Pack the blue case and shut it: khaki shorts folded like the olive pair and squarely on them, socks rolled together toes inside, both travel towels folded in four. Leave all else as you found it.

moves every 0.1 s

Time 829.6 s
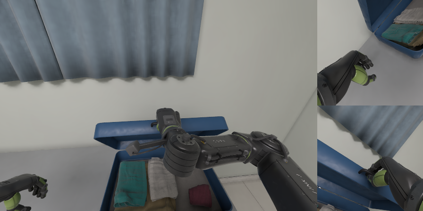C526 R499567350492573568493432573000t515547621i522551625m505548623r488544620l472555609e576569319 L392615306500600500481500402026t515474625i521433626m504433626r487433621l472431609e365558211 E492526

R501499506e501498500 B494500500
R501500508e501498500 B492500500
R501500509e501499500 B491500500
R500500510 B490500500
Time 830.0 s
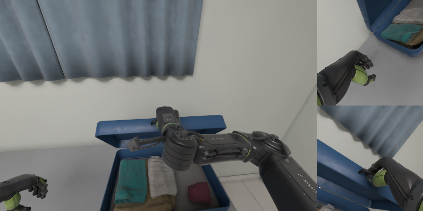C526 R499567352493573568493432573000t515547621i522551625m505548623r488544620l472555609e577568319 L392616306500600500481500402026t515474625i521433626m504433626r487433621l472431609e366558211 E492526

R500499511 B489500500
R500499512 B488500500
R500499514 B487500500
R500499514 B486500500
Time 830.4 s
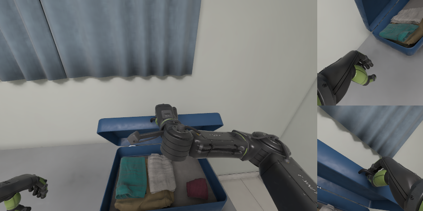C526 R498567358493573568492432573000t515547621i522551625m505548623r488544620l472555609e577569318 L392616306500600500481500402026t515474625i521433626m504433626r487433621l472431609e365558211 E492526

R499500514 B485500500
R499500515 B485500500
R499500516e499498501 B485500500
R499500516e499498501 B484500500
